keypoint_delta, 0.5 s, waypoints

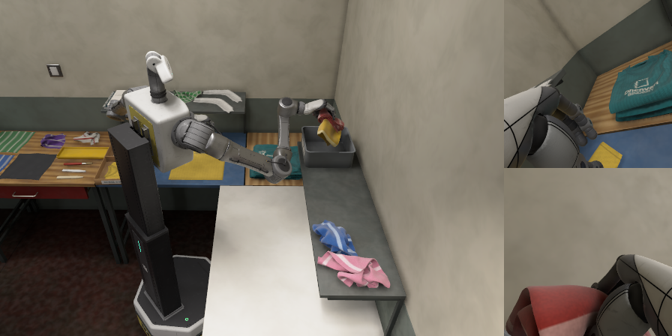R 388 942 1655, 74 67 -3, 67 -74 -2, 20, tips 13 19 135, 26 54 136, 5 56 137, -12 58 131. L -264 1237 1981, 22 97 13, -84 25 -48, 28, tips 15 -29 134, 25 -73 136, 6 -73 135, -11 -73 131. Base. Camera 1485, 0 61 80, 100 0 0

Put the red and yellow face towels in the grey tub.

R499500501511489499491511500t506545486i493479490m501486493r500496498 L499490500497502498504500502t500500500i500499500m500500500r500501500 B500500500
